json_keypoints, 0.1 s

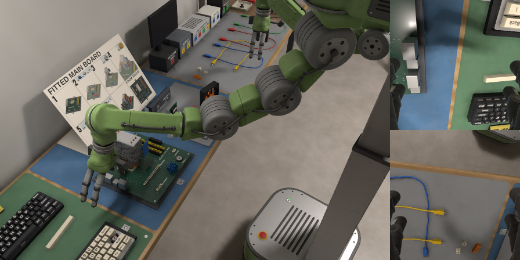R 479 -235 160, 0 0 -100, -34 94 0, 126, tips 18 -74 147, 18 74 147, -18 74 147, -18 -74 147. L 486 640 90, 8 19 -98, -28 95 16, 126, tips 19 74 146, 18 -74 147, -18 -74 146, -18 73 147. Base. Camera -148 957 930, 46 -56 -69, -78 -63 -2
{"right": {"points": [479.1, -235.1, 279.7, 504.1, -304.1, 159.9, 453.9, -166.9, 159.5], "thumb": [18.4, -73.8, 146.7], "index": [18.4, 73.6, 146.7], "middle": [-18.4, 73.6, 146.7], "ring": [-18.4, -73.6, 146.7]}, "left": {"points": [476.9, 616.9, 207.0, 465.8, 708.8, 101.3, 506.3, 570.4, 77.8], "thumb": [18.7, 73.9, 146.2], "index": [18.4, -74.0, 146.8], "middle": [-18.4, -73.7, 146.4], "ring": [-18.4, 73.4, 146.9]}, "base": [0.0, 0.0, 0.000]}

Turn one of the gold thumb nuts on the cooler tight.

{"right": {"points": [479.0, -235.4, 279.7, 503.9, -304.4, 159.8, 453.7, -167.2, 159.5]}, "left": {"points": [500.9, 623.1, 191.0, 491.2, 716.6, 86.5, 532.7, 578.8, 61.5], "index": [18.4, -74.2, 146.2], "middle": [-18.4, -73.6, 146.3]}}
